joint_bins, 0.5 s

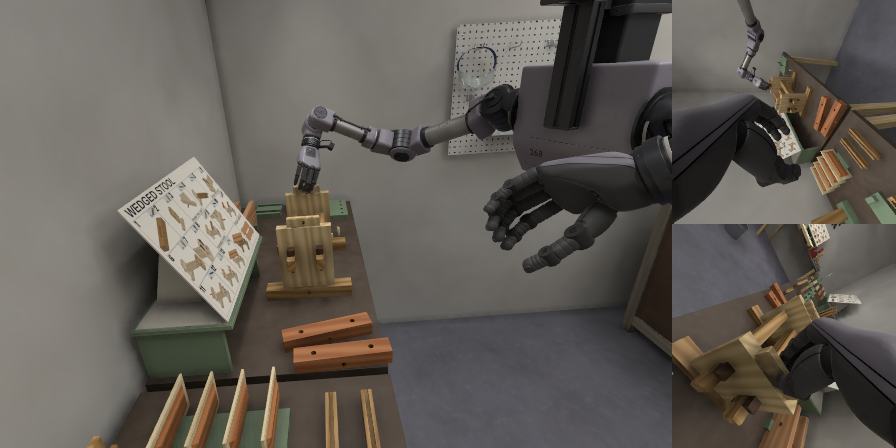R joints 36 57 72 89 -97 -92, 519 -573 1043, 35 -5 -93, 17 99 1, 6, tips 16 34 124, 21 56 125, 5 54 124, -11 53 122, -29 54 109. L joints 40 45 117 97 -94 -78, 524 277 1204, 67 -25 -70, 35 94 0, 46, tips 15 -16 124, 23 -77 125, 5 -77 125, -14 -78 122, -35 -78 109. Torso joints 624. Base. Camera 867 542 1416, -34 -85 -40, -92 39 -5

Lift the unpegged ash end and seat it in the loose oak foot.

124 119 148 122 133 146 0 128 128 128 128 128 128 128 129 129 128 128 128 128 128 128 128 128 128 128 128 128 123 128 128 128 128 128 128 128 128 128 128 128 128 128 128 128 128 128 128 128
